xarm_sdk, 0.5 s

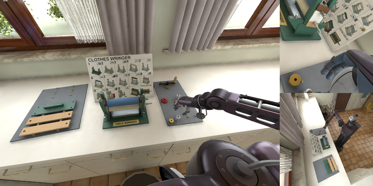R 291 -377 101, 0 1 -100, 98 20 0, 32, tips 13 17 105, 20 61 105, 5 61 106, -8 34 55, -18 33 50. Base. Head -28 46. Camera 119 -41 561, 61 -32 -72, -47 -88 0
arm.set_servo_cartesian([291.0, -376.9, 101.3, 179.8, -0.4, 101.5])
arm.set_gripper_position(339)
arm.move_thumb(12.8, 16.6, 104.6)
arm.move_index(20.2, 61.3, 105.3)
arm.move_middle(4.9, 61.4, 105.5)
arm.move_ring(-8.4, 33.7, 55.3)
arm.move_little(-17.9, 32.7, 49.8)
base.move(0.0, 0.0, 0.0)
head.move(-27.9, 46.0)

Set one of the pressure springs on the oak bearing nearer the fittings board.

arm.set_servo_cartesian([286.1, -381.5, 77.2, 180.1, -0.2, 100.1])
arm.set_gripper_position(341)
arm.move_thumb(12.7, 16.6, 104.6)
arm.move_ring(-8.4, 33.8, 55.8)
arm.move_little(-17.4, 33.0, 48.9)
base.move(0.0, -0.1, 0.0)
